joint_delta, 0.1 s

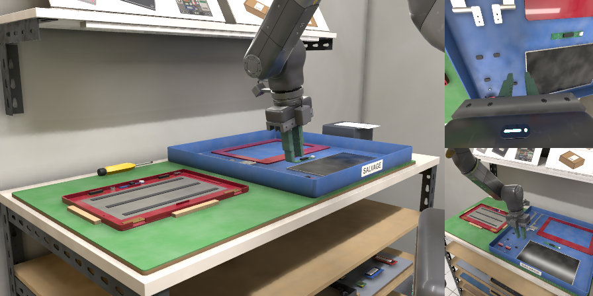R joints 35 49 88 -19 41 0, 432 -391 862, -8 -21 -97, -34 -91 23, 24. Torso joints 462. Base. Camera 179 532 1064, 42 -89 -20, -91 -42 0

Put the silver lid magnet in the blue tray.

R461507452544549498500 B500500500
